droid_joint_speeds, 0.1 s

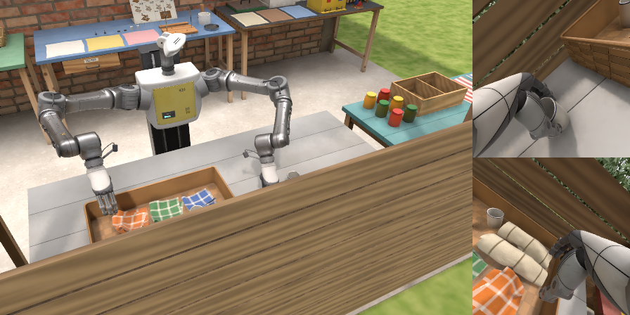R joints 99 84 -96 79 -79 53 -165, 696 -433 208, 0 0 -100, 100 0 0, 75, tips 11 5 134, 25 96 135, 7 97 136, -11 97 132. L joints 89 55 -93 74 -96 44 -145, 770 194 55, 0 0 -100, -99 17 0, 48, tips 13 -16 134, 25 -77 135, 7 -84 135, -12 -78 131. Torso joints 566. Base. Camera 1764 -417 1188, -71 33 -62, 42 91 0

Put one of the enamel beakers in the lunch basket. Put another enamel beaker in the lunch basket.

[0.00, 0.00, 0.00, 0.00, 0.00, 0.00, 0.00, 0.27, 0.000, 0.000, 0.000, 0.000, 0.000, 0.000, 0.000, 0.000, 0.000, 0.000, 0.000, 0.000, 0.01, 0.01, 0.01, 0.01, 0.01, 0.01, -0.01, 0.68, 0.000, 0.000, 0.000, 0.000, 0.000, 0.000, 0.000, 0.000, 0.000, 0.000, 0.000, 0.000, 0.000, 0.000, 0.000, 0.00]
